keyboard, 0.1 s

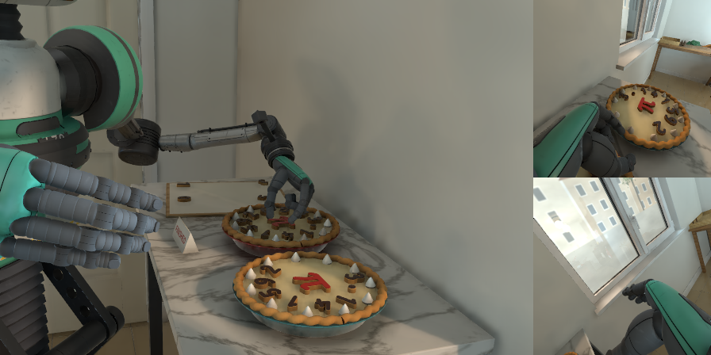R -134 146 447, 63 39 67, 75 -7 -66, 96, tips 15 -12 123, 21 106 124, 4 106 125, -13 107 122, -28 104 102. L 42 364 1041, -33 75 -58, -88 -1 48, 19, tips 15 -23 124, 16 -71 125, 6 -43 74, -10 -40 66, -21 -39 59. Base. Camera 473, 1 27 96, 100 -3 0

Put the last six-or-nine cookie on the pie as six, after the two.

L> d3 w30 i1 e2 l1 x1 thumb 1 -5 -1 index 1 3 -1 middle 0 -1 -1
